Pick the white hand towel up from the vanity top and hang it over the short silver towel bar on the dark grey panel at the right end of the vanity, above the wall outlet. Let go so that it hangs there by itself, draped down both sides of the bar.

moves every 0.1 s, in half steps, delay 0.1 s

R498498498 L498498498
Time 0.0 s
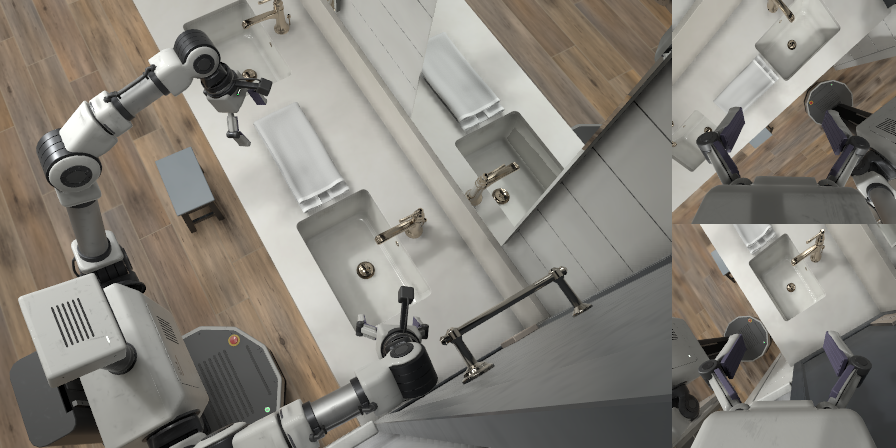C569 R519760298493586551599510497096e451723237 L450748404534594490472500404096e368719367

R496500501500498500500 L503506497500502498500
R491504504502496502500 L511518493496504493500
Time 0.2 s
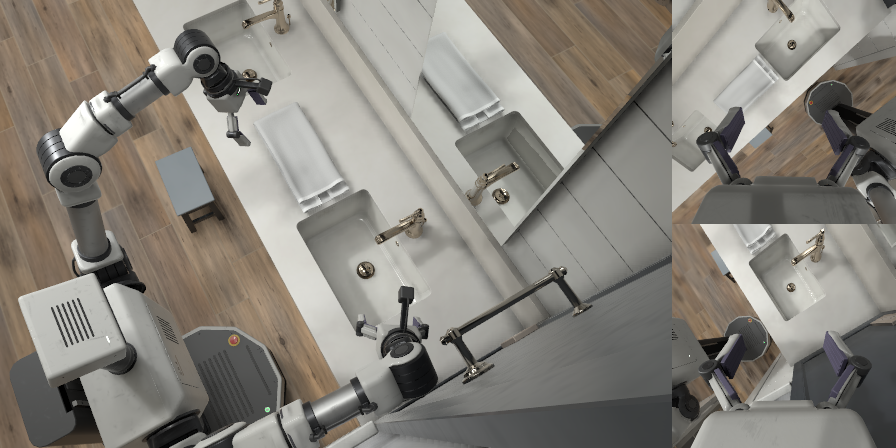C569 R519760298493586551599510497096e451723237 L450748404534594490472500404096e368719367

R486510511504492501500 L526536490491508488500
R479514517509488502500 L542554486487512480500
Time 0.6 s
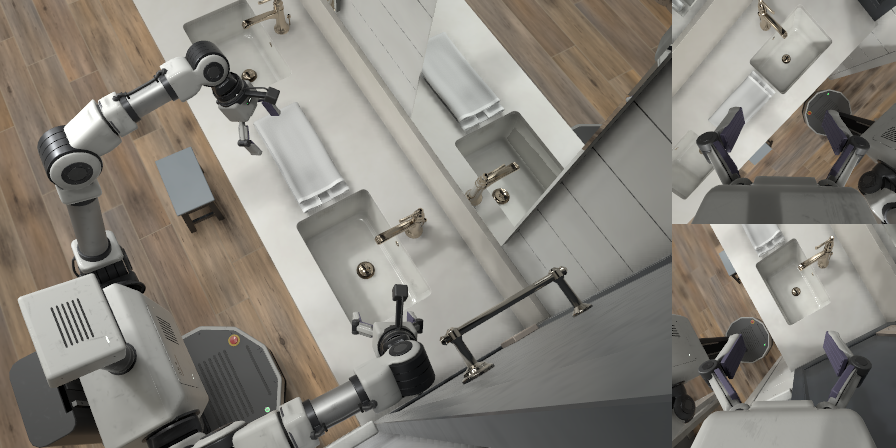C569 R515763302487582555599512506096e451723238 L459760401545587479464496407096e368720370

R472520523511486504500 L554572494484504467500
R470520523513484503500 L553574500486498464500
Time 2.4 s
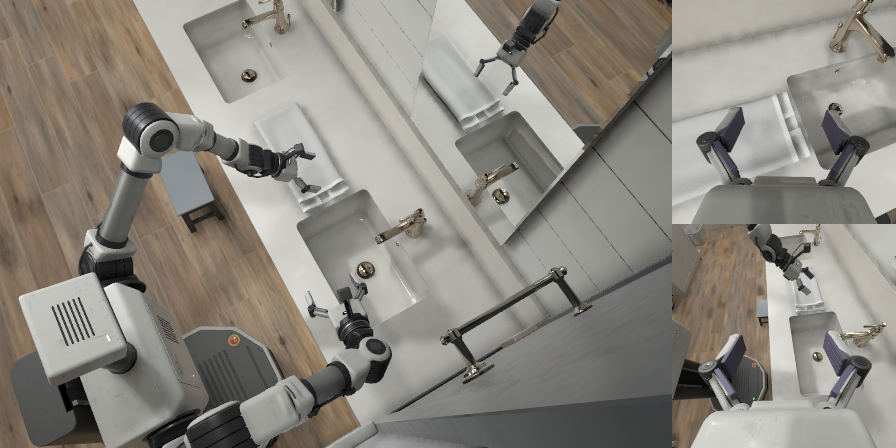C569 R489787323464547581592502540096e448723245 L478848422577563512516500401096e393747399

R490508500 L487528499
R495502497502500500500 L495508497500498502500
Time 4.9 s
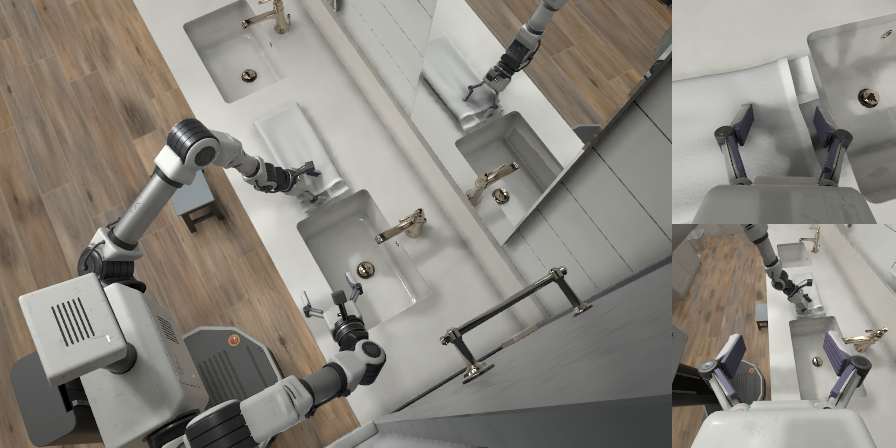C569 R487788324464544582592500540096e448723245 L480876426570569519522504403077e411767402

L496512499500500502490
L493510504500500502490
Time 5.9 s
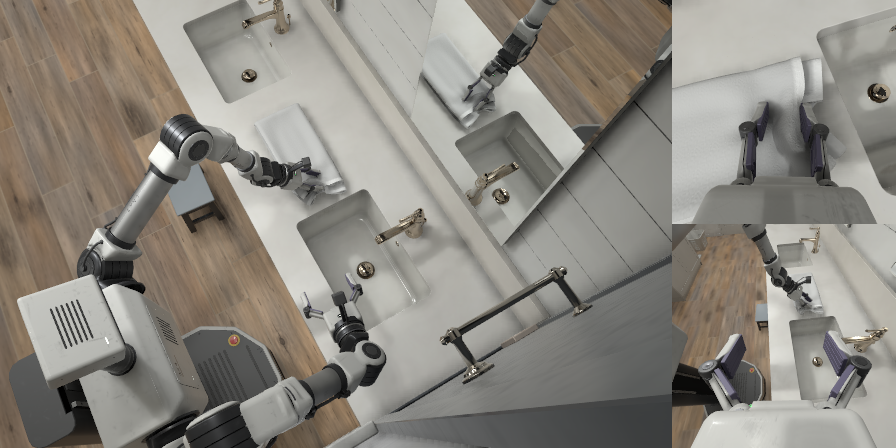C569 R487788323464544582592500540096e449723246 L477875431570569520518510402040e406767406

L495510513501500504490
L496510509503500503490
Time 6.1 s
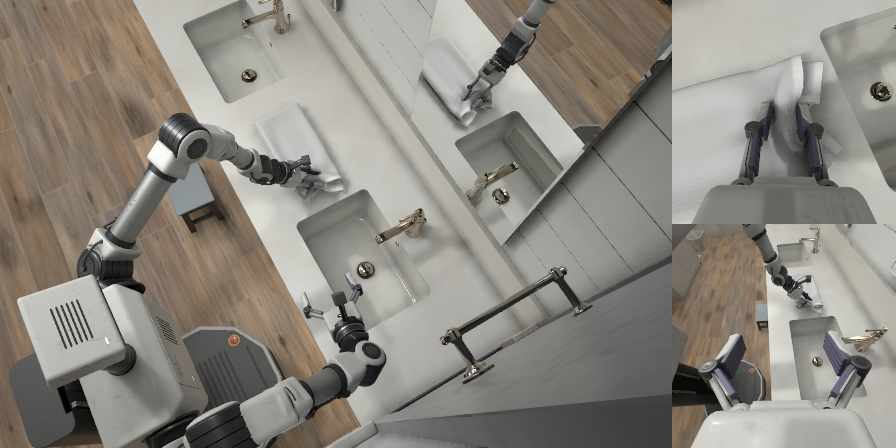C569 R487788323464544582592500540096e449723246 L477875432570569519518509402030e406768407

L497510505503500503490
L498510502500500502490
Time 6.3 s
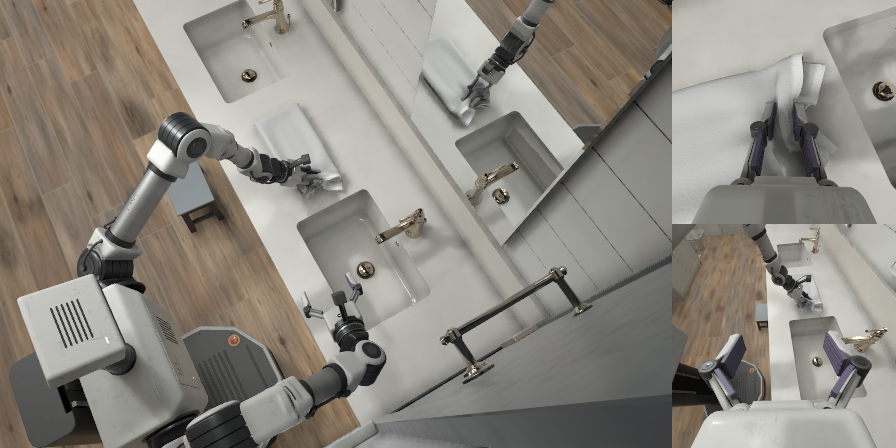C569 R487788324464544582592500540096e449723246 L477875433570569520518510402021e405768407

L498510500500500502490
L498510498500500502493
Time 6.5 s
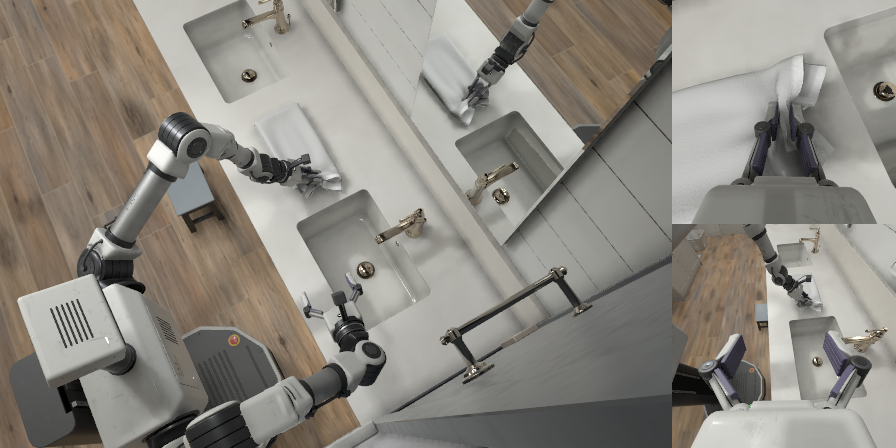C569 R487788323464544582592500540096e448723246 L477875433570569520518510402014e405768407

L498510498500500502493
L498510498498500502494
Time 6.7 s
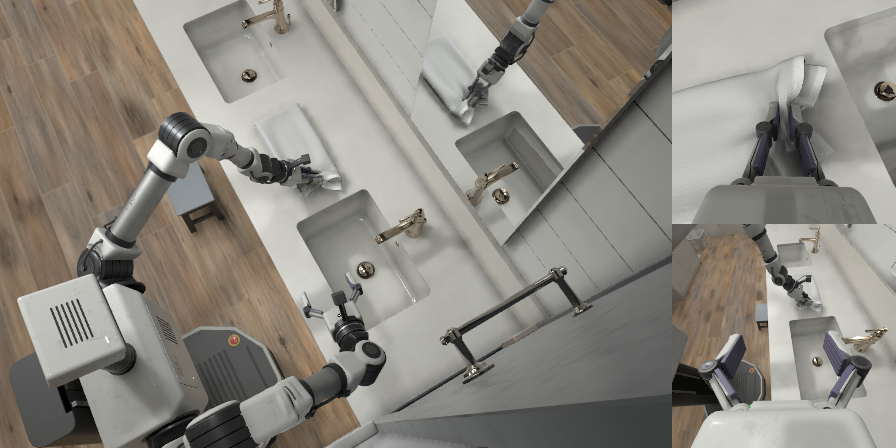C569 R487788324464544582592500540096e448723246 L477875433570568520518511402011e405768407

L498510498498500502494
L498510498498500502495
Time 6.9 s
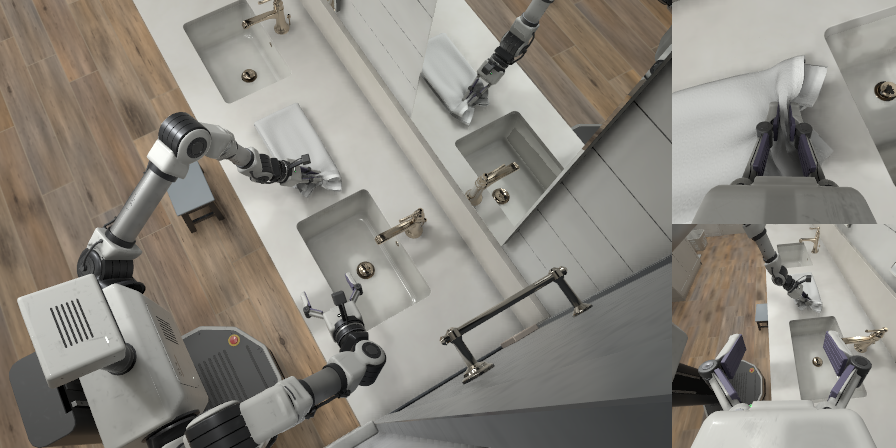C569 R487788323464544582592500540096e448723246 L477875433570569520518511402011e405768407

hold
L498508498
R498492500e505494503 L498502498e508500498
R498478500e505482503 L498490498e508488498
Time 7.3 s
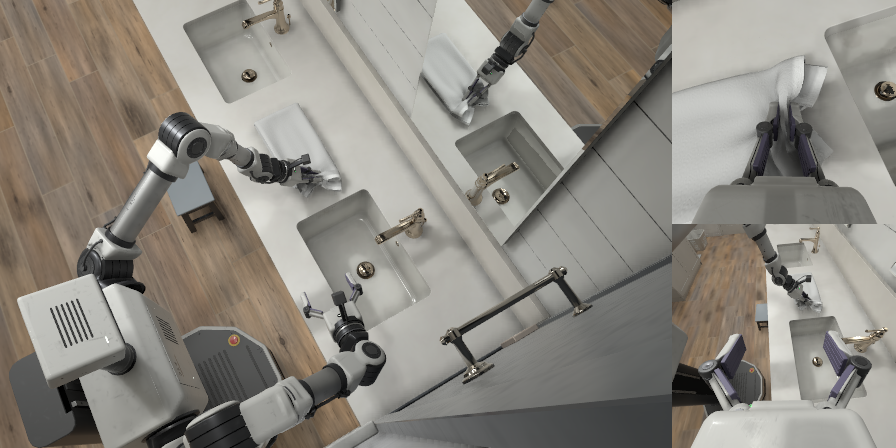C569 R487788323464544582592500540096e448723246 L477875434570569520518511402011e405768407

R498466500e505468503 L498472498e508474498
R498454498e505460503 L497454497e505460497
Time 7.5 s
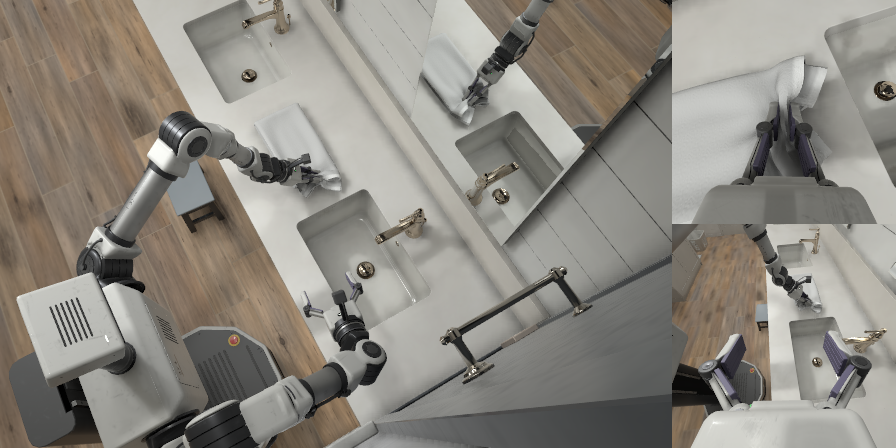C569 R487786324464544582592500540096e448721245 L477874434569569520518511402010e406766407

R497446495e502456502 L497442497e501452496
R497442495e502456502 L497440497e501452496
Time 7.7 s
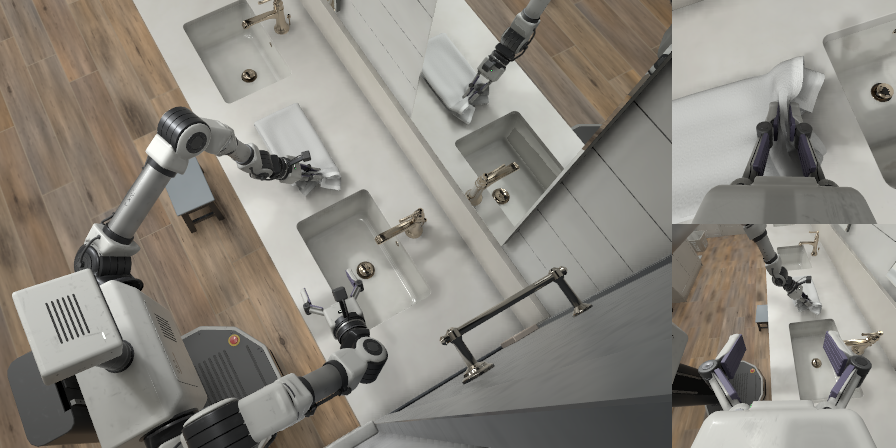C569 R488781324464544582592500540096e448716245 L477870434569570520518510402010e405762407

R497452497e505460503 L497450497e503458497
R500458498e507462505 L500458498e506464499
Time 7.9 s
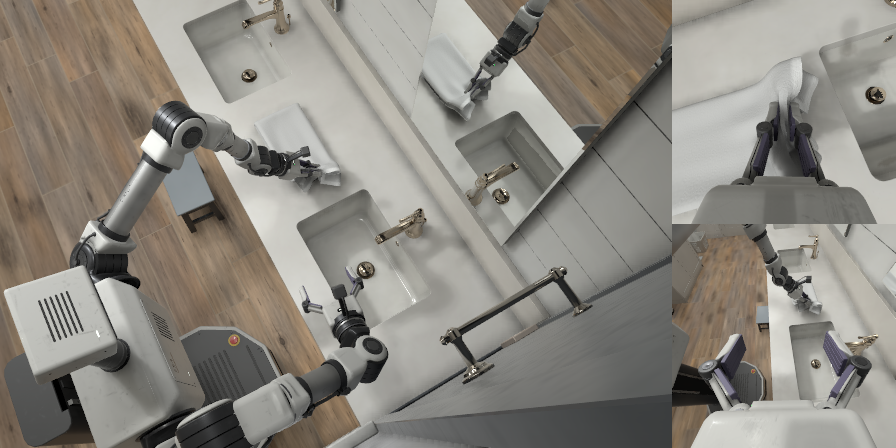C569 R487775324464544582592500540096e447711245 L477863434569569520518511402010e405755407

R500460500e507462505 L500460498e508464498
R500460498e507462505 L500458498e506464499
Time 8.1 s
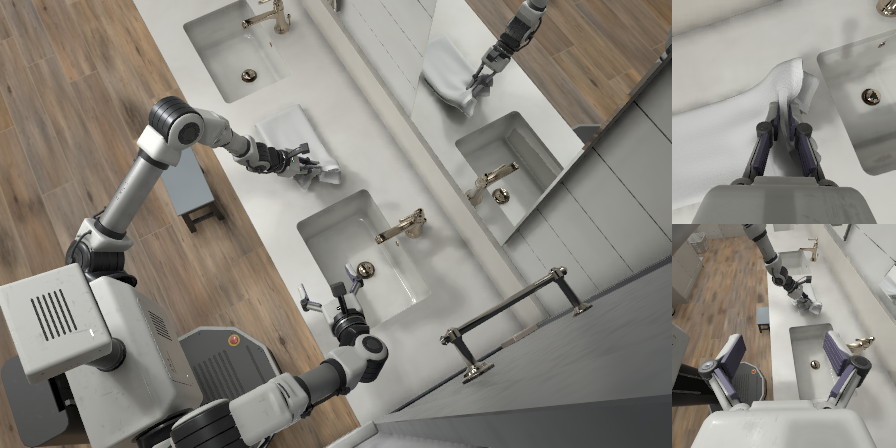C569 R487769324464544582592500540096e447704245 L477857434569569520518510402010e405749407

R497460497e507462505 L497458497e506464499
R497454495e507460503 L497454497e504460499
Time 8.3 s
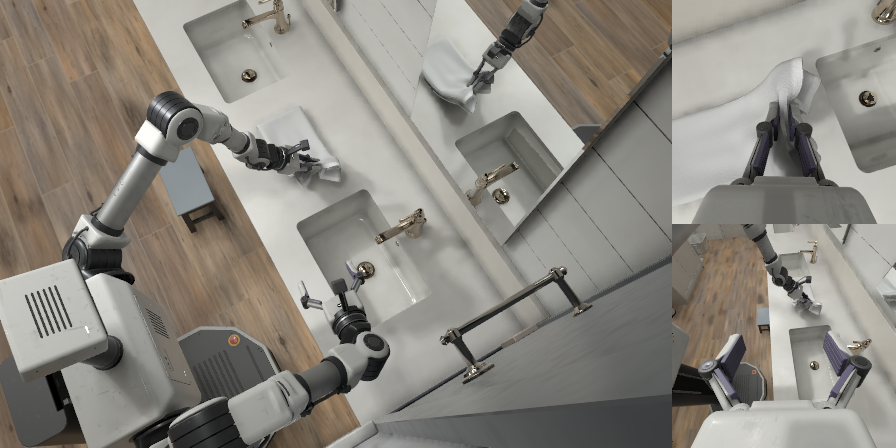C569 R488766324464544582592500540096e447702245 L477854434569570520518510402010e405747407

R497454497e507460505 L497454497e506460499
R499454496e507460505 L497454497e506460499
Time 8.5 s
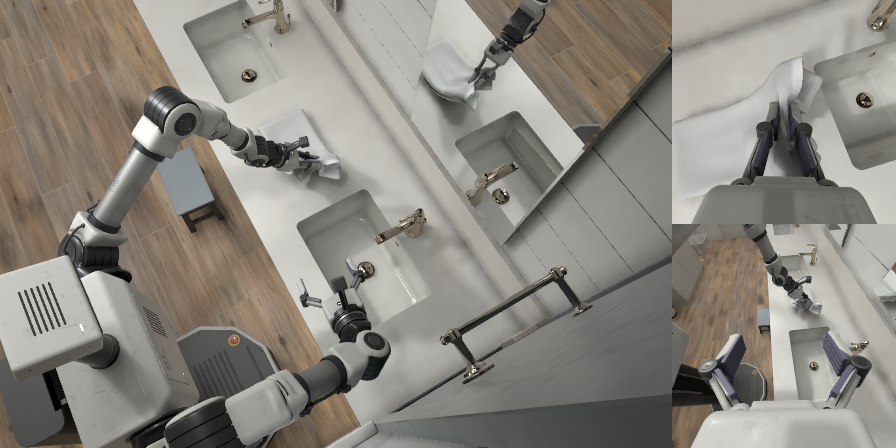C569 R487760324464544582592500540096e447695245 L477848434569569520517510402010e405739407

R500458498e507462505 L497456497e506462499
R500466498e510464506 L500464498e508468498
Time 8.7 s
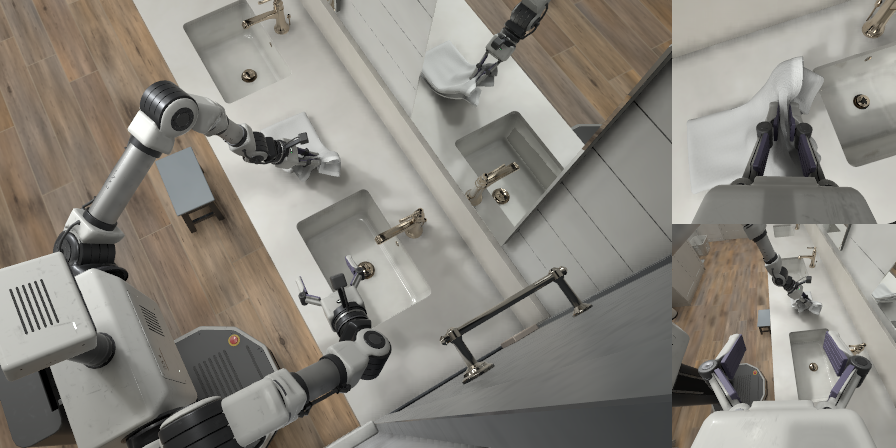C569 R487756324464544582592500540096e447692245 L477845434569569520518510402010e405737407

R497476497e512470508 L500476498e512478499
L497488497
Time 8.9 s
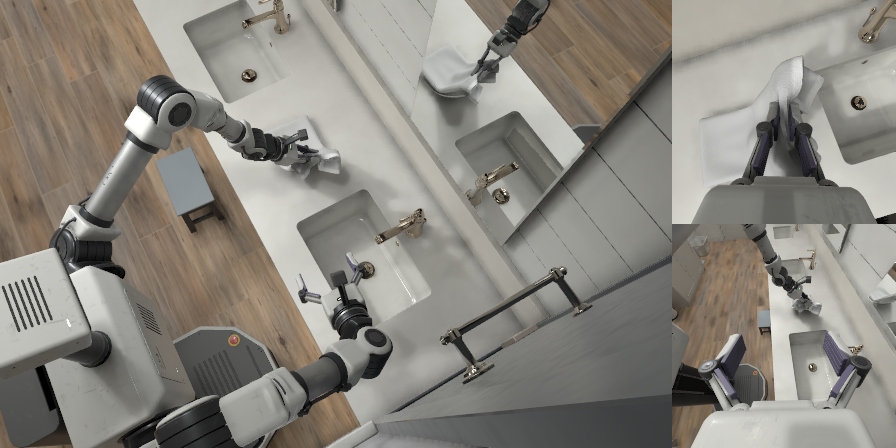C569 R487752324464544582592500540096e448686245 L477840434569570520517510402010e406732407

hold
hold
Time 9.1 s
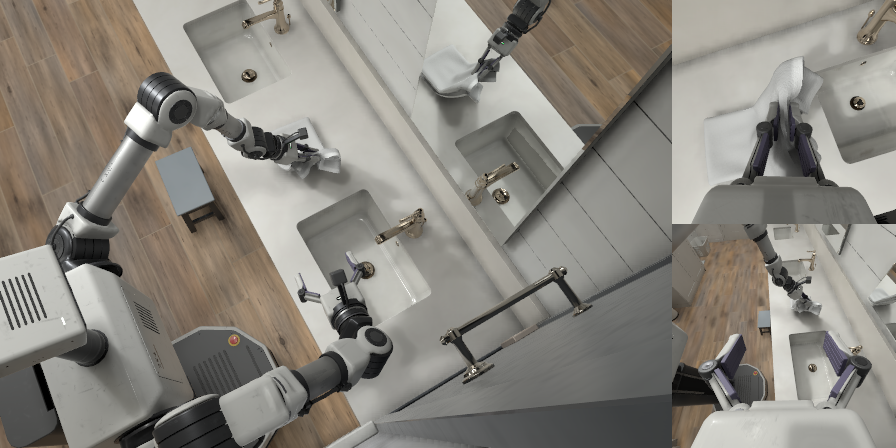C569 R487751324464544582592500540096e448686245 L476840433569570520517510402010e406732407

hold
L500496498
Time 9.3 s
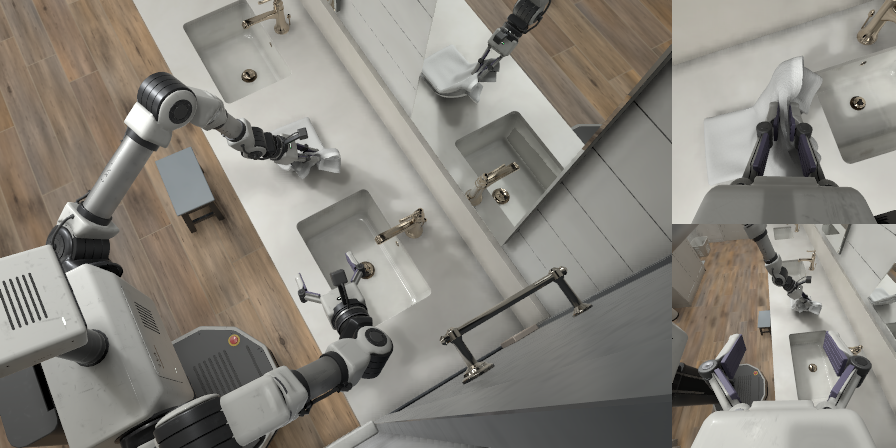C569 R487751324464544582592500540096e448686245 L477840434569569520517510402010e406732407

hold
hold
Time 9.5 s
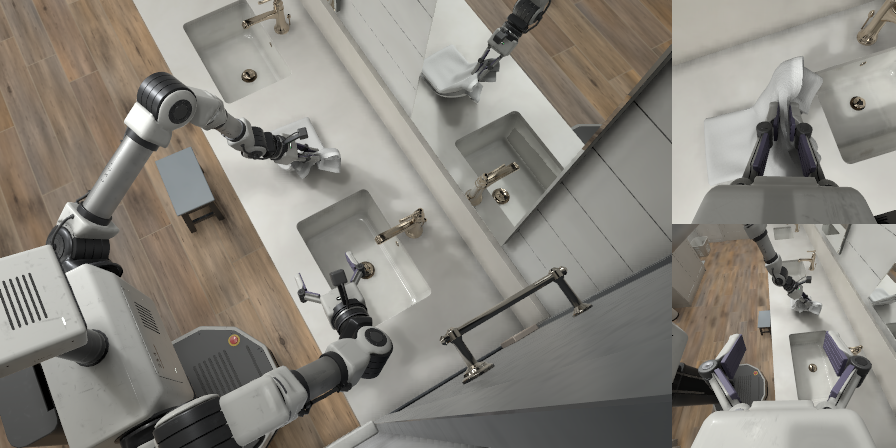C569 R487751324464544582592500540096e448686245 L477840434569569520517510402010e406732407

hold
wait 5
L497488488500504500500
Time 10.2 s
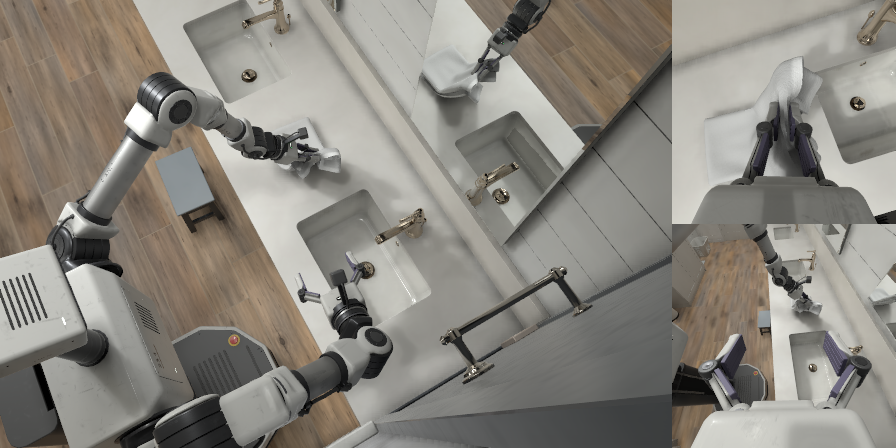C569 R487751324464544582592500540096e448686245 L477840434569569520517510402010e406732407

L498476480500508500500
L498460466498516500500
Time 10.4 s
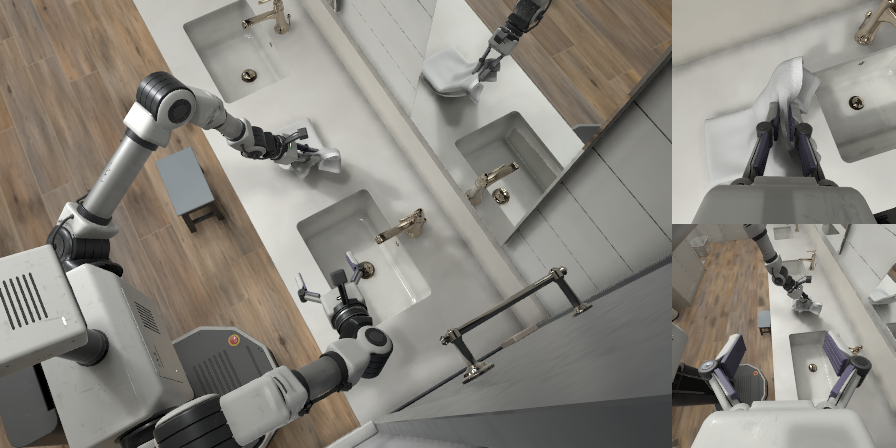C569 R487751324464544582592500540096e448686245 L477838433570569519516511402010e405731407

L499446451496524501500
L499430439496532499500
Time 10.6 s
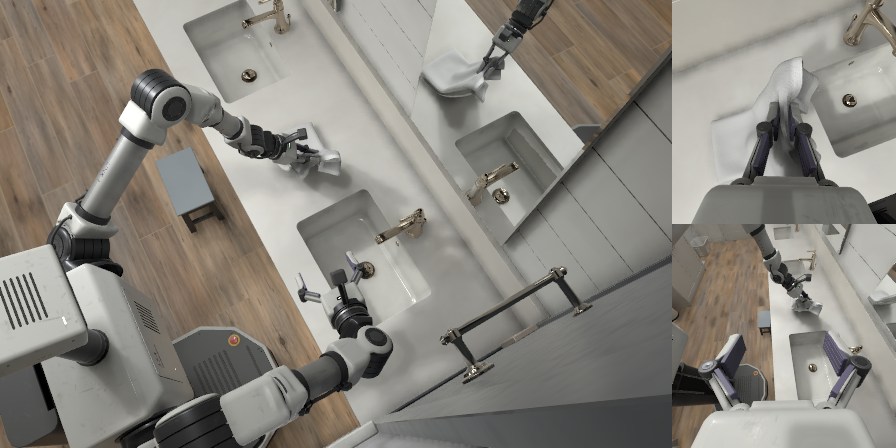C569 R487751324464544582592500540096e448686245 L477834429570570514509510401010e404728406

L498418429496536499500
L497416425496538499500
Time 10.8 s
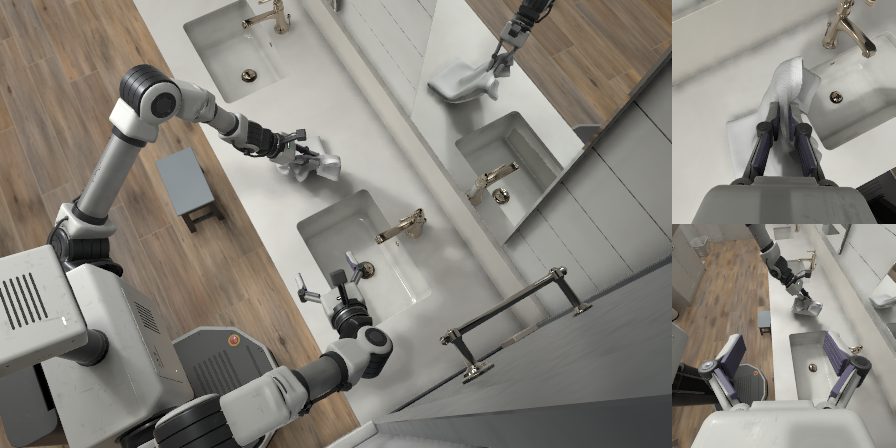C569 R487751324464544582592500540096e448686245 L477826422572569505498509400010e401722404

L499414424496540499500
L499416424496540499500
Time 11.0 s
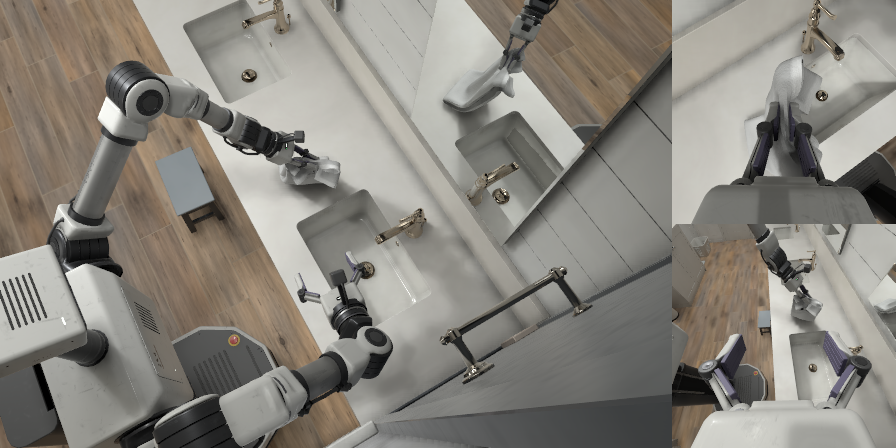C569 R487751324464544582592500540096e448686245 L477817415572569494485508402010e397715402

L499418424496540501500
L499416424494540501500
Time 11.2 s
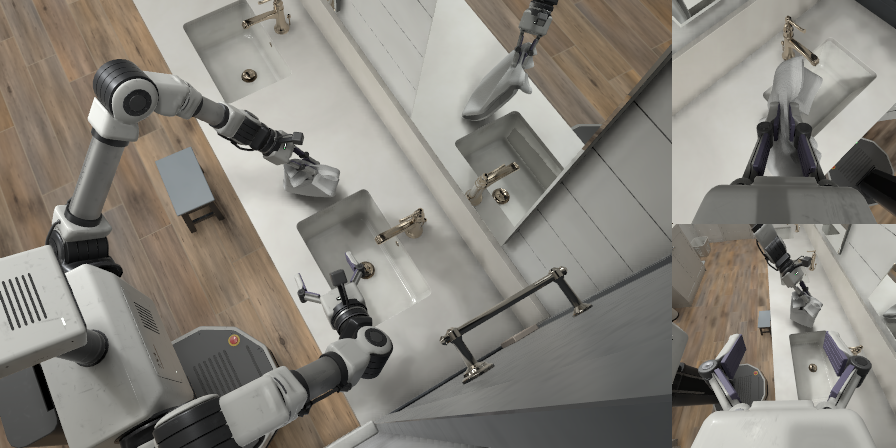C569 R487751324464544582592500540096e448686245 L477808407571569484471507404010e394710398

L497416425494540501500
L496416427496540499500
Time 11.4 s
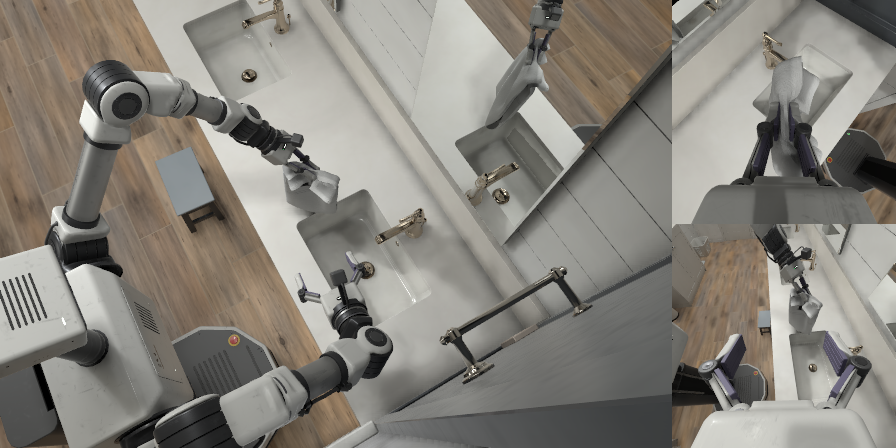C569 R487751324464544582592500540096e448686245 L477797397566569471455505411009e391702390

L496416427496540499500
L498414427494540501500
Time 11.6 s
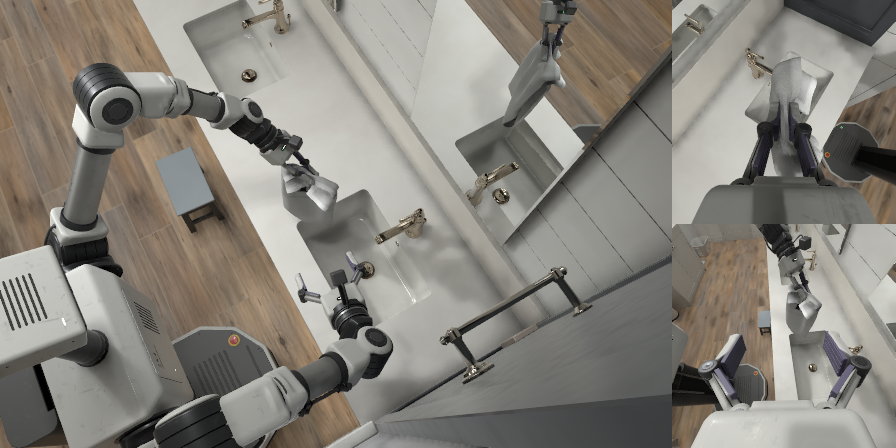C569 R487751324464544582592500540096e448686245 L477788390562569461443504418009e390698385

L498414427494540501500
L498414427494540499500
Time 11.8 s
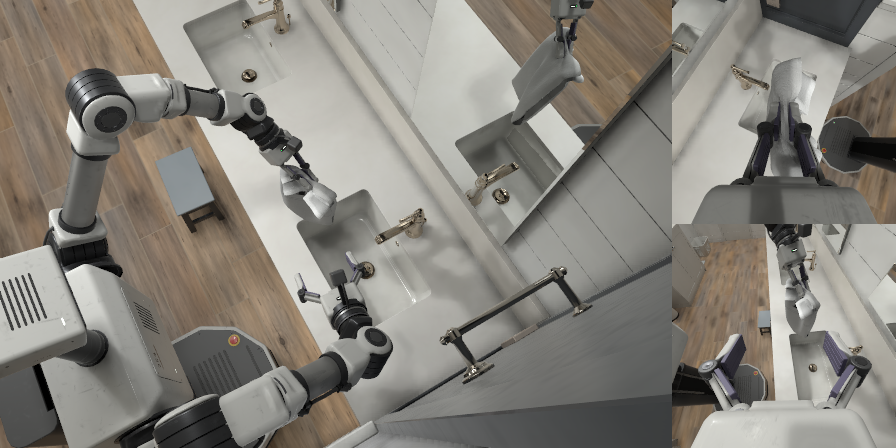C569 R487751324464544582592500540096e448686245 L477781384557569454435503424009e390696382

L498414427496540499500
L498414427496540499500
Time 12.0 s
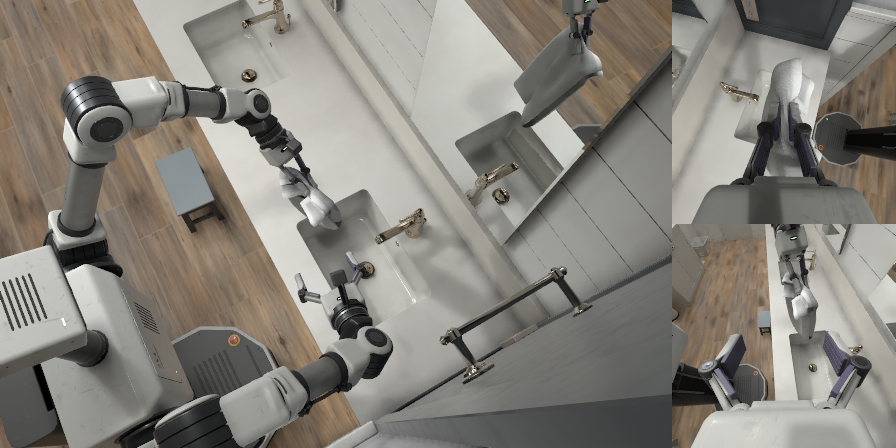C569 R487751324464544582592500540096e448686245 L477772377550568446425502434009e391693376

R498498498 L498414429494540499500
L496414429494540499500
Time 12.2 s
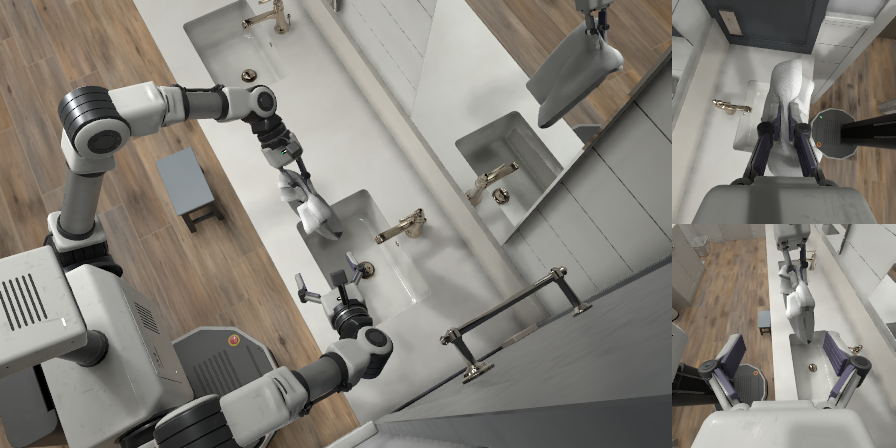C569 R487751324464544582592500540096e448686245 L477761367540567437415501448009e393691367

L497416431494538499500
L496424437494534499500
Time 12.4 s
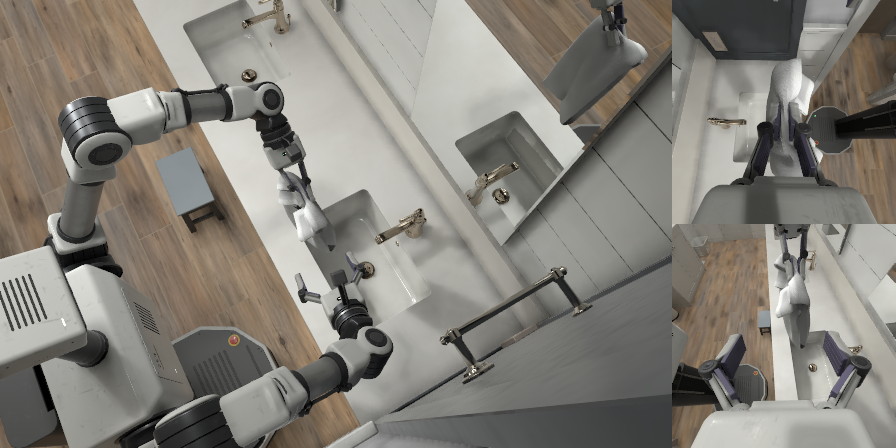C569 R487751324464544582592500540096e448686246 L477755362533567433410501456009e394690364

L496436446494530499500
L496454462496522499500
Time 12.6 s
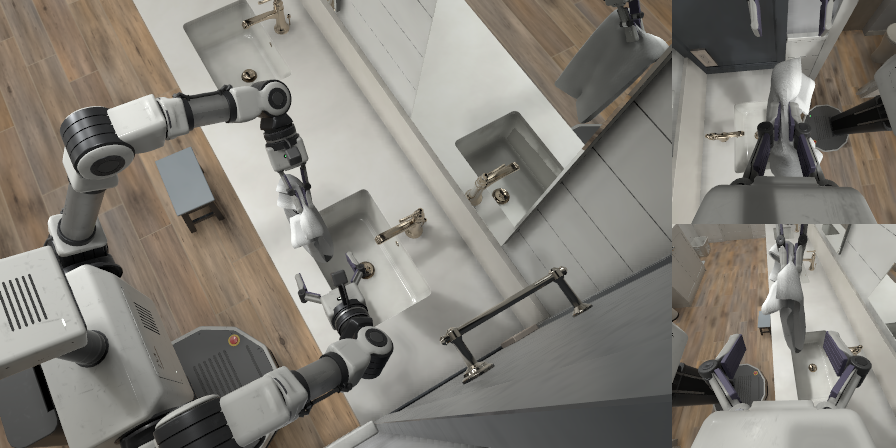C569 R488751324464544582592500540096e448686246 L477746354523565428405500469009e396690357

L497470476496514499500
L496486491498508500500
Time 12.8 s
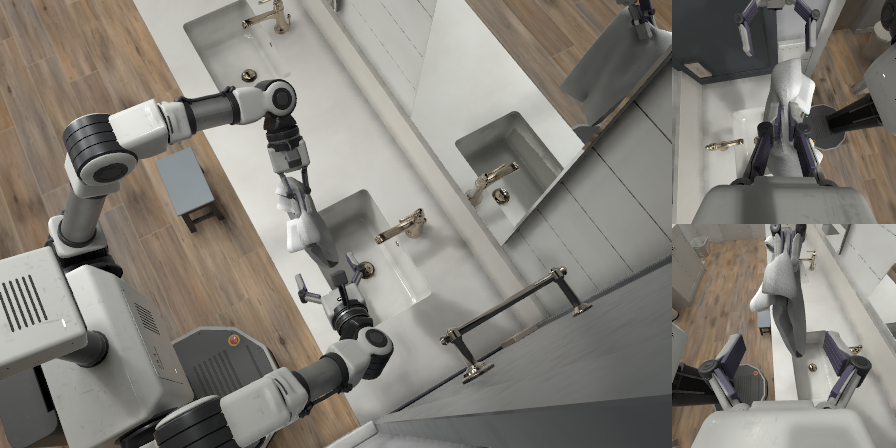C569 R488751323464544582592500540096e448686246 L477743352520565427404500473009e397690356

L495494497
hold
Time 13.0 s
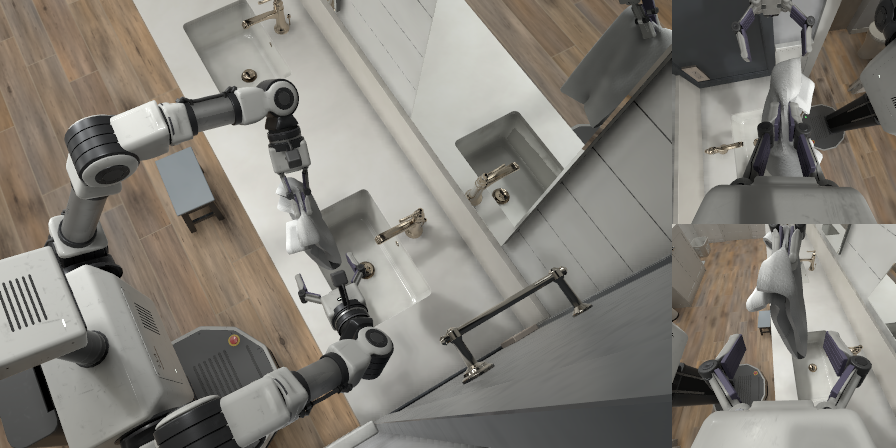C569 R488751324464544582592500540096e448686246 L477742351519565426403500475009e397691356

hold
hold
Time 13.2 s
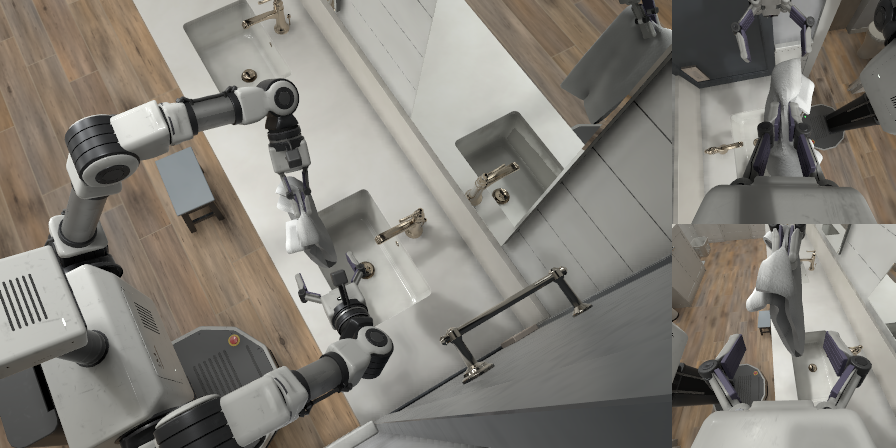C569 R488751324464544582592500540096e448686246 L477742351519565426403500476009e398691356

hold
hold
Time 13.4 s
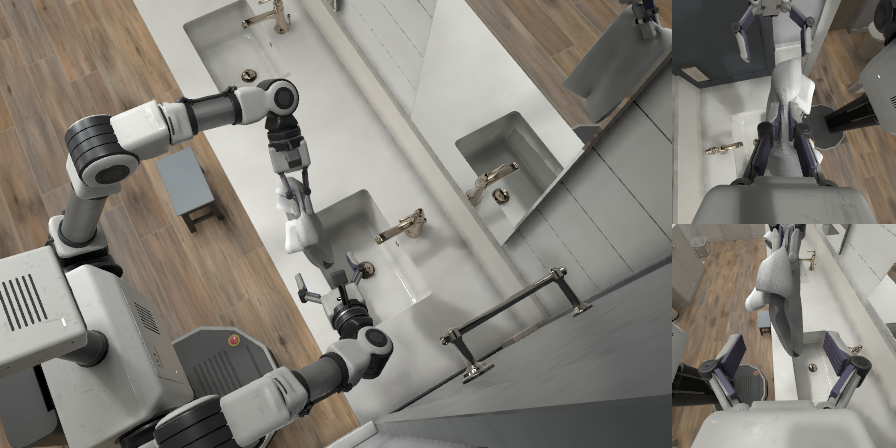C569 R488751324464544582592500540096e448686245 L477742351519565426403500476009e397691356

L496500501
hold
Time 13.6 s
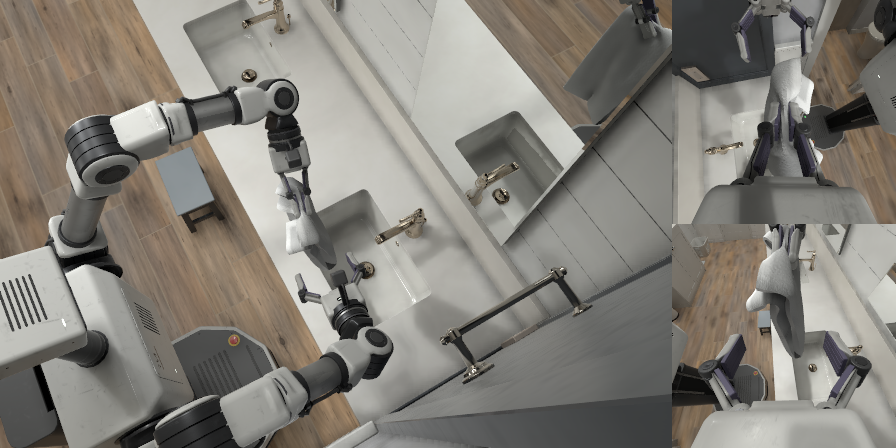C569 R488751324464544582592500540096e448686245 L477742351519565426403500476009e398691356

hold
hold
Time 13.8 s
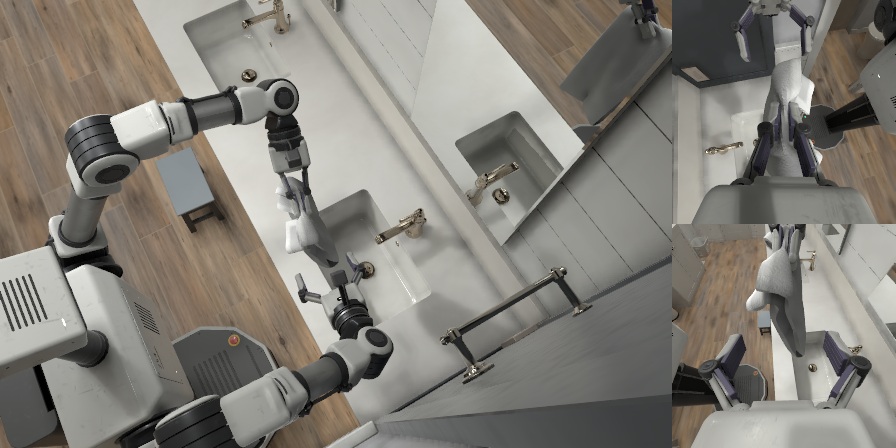C569 R488751324464544582592500540096e448686245 L477742351519565426403500476009e398691356

hold
hold
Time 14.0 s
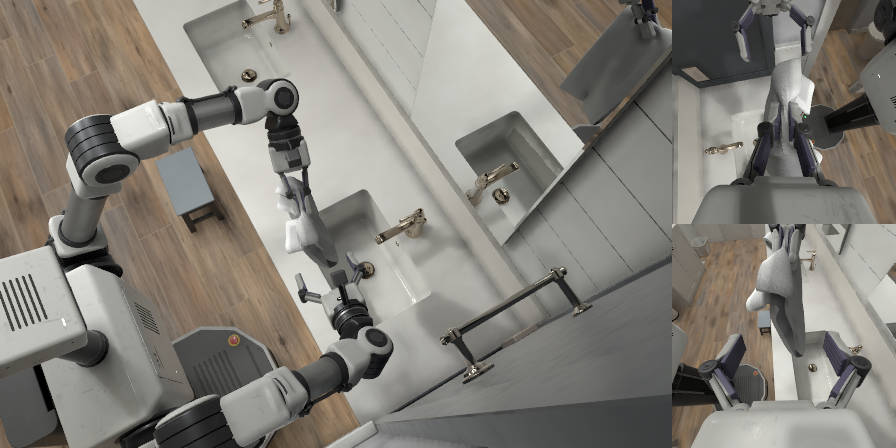C569 R488751324464544582592500540096e448686246 L477742351519565426403500476009e398691356

hold
hold
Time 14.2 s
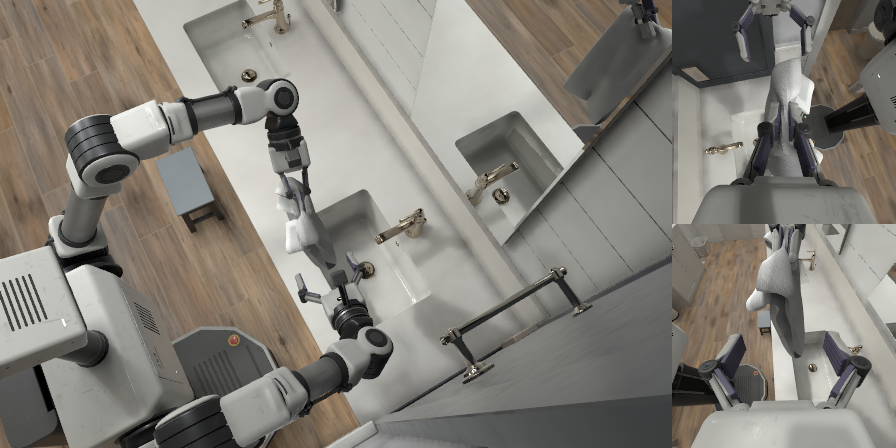C569 R488751324464544582592500540096e448686245 L477742351519565426403500475009e397691356

hold
hold
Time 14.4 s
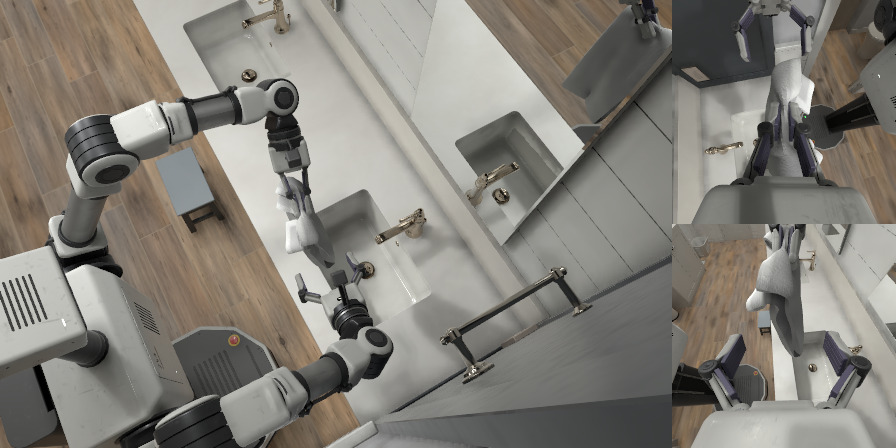C569 R488751324464544582592500540096e448686245 L477742351519565426403500475009e397691356

hold
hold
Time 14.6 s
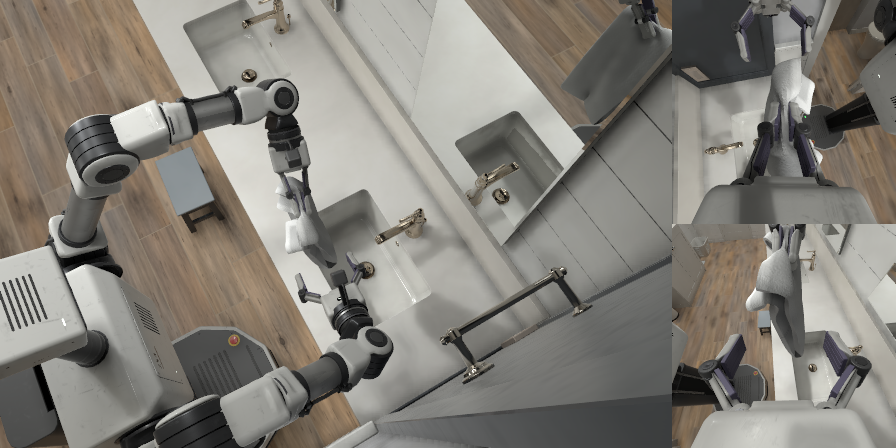C569 R488751324464544582592500540096e448686246 L477742351519565426403500476009e397691356

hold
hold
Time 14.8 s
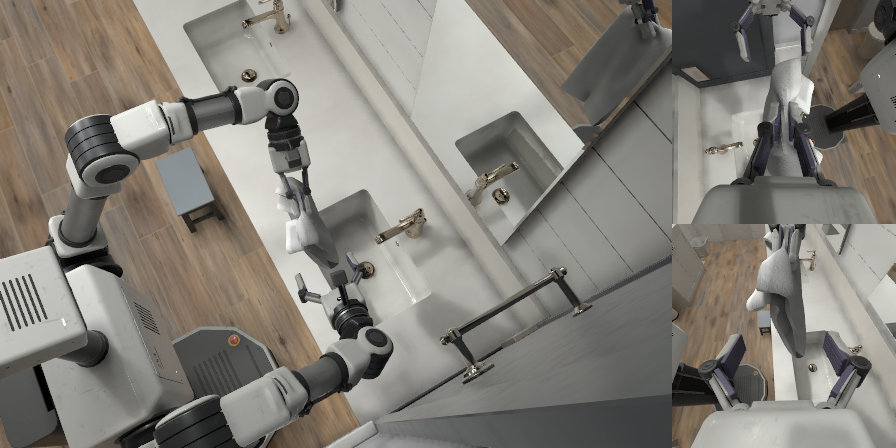C569 R488751324464544582592500540096e448686246 L477742351519565426403500476009e397691356

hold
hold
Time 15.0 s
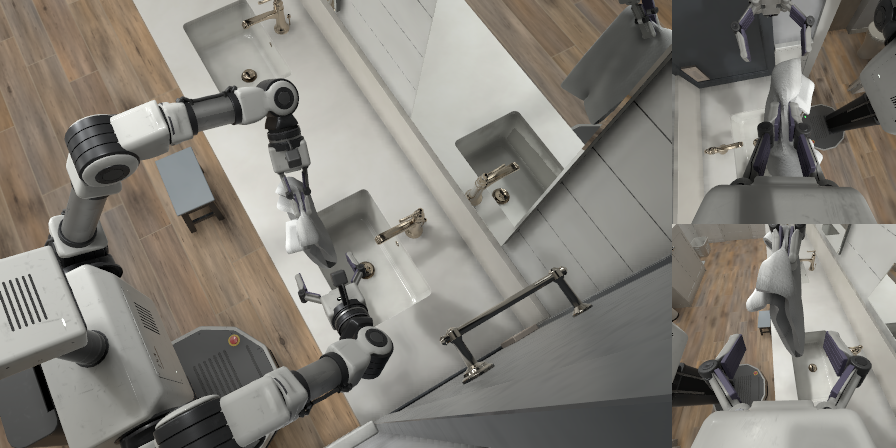C569 R488751324464544582592500540096e448686245 L477742351519565426403500476009e397691356

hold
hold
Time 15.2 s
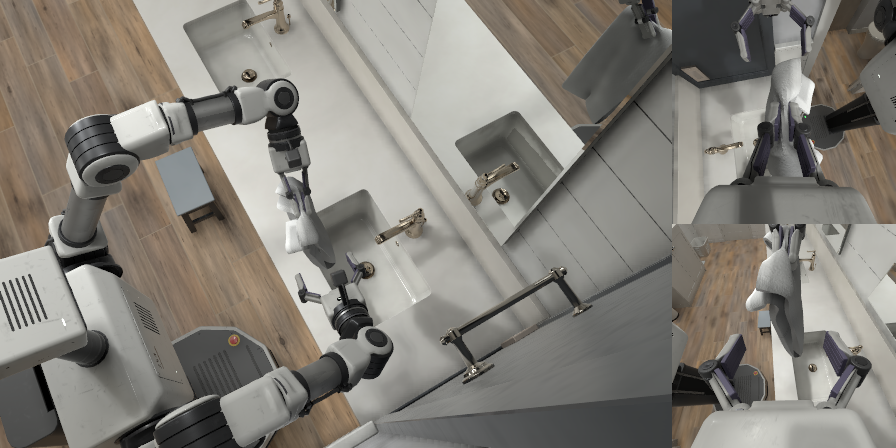C569 R488751324464544582592500540096e448686246 L477742351519565426403500476009e397691356

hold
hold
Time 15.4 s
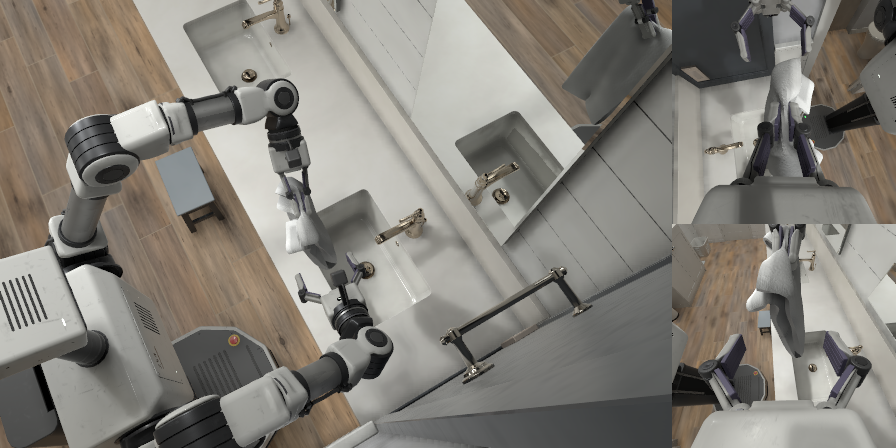C569 R488751324464544582592500540096e448686246 L477742351519565426403500476009e397691356

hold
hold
